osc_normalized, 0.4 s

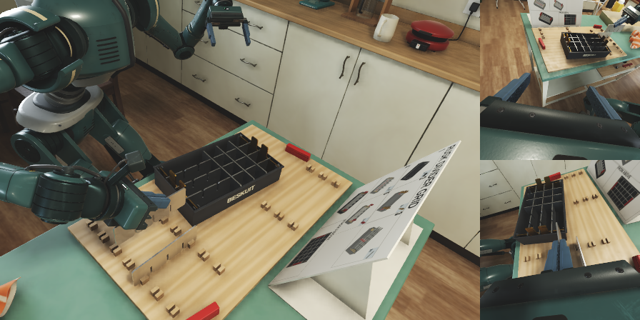R 424 -401 141, 39 70 -60, 87 -49 0, 2. L 377 256 228, 46 -69 -56, -83 -55 0, 110. Base. Camera 625 -815 633, -11 77 -63, 96 24 12

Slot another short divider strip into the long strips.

[0.105, 0.173, 0.147, 0.004, 0.008, -0.433, 1.00, 0.000, 0.000, 0.000, 0.000, 0.000, 0.000, -1.00, 0.000, 0.000, 0.000]
